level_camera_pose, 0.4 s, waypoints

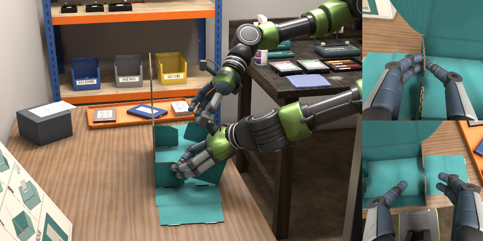R 37 499 1252, -62 78 -5, -8 0 100, 61, tips 0 -41 146, 12 40 147, -12 36 147. L -14 548 1035, -84 53 -6, -7 0 100, 0, tips 0 9 144, 12 -6 145, -12 -5 146. Base. Camera 596, -1 38 92, 100 2 0
R509625563438578495492500600061t500500500i500500500m500500500 L496637509416553494493500600000t500500500i500500500m500500500 B500500500

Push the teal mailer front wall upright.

R525627564470595498492499600100t500481500i500518500m500522500 L496638509416555494493500600000t500480490i500516493m500517492
